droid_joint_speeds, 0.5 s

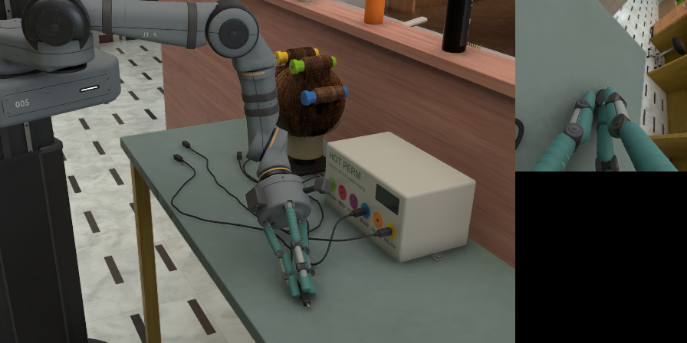R joints -14 -46 88 84 111 -67 99, 614 227 20, 74 -39 -54, 48 -25 84, 16. Torso joints 813. Base. Camera 1252 -440 659, -68 60 -42, 66 75 0

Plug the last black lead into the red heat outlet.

[0.33, -0.48, -0.32, 0.60, -0.51, 0.00, 0.34, 1.00, 0.000, 0.000, 0.000, 0.000]
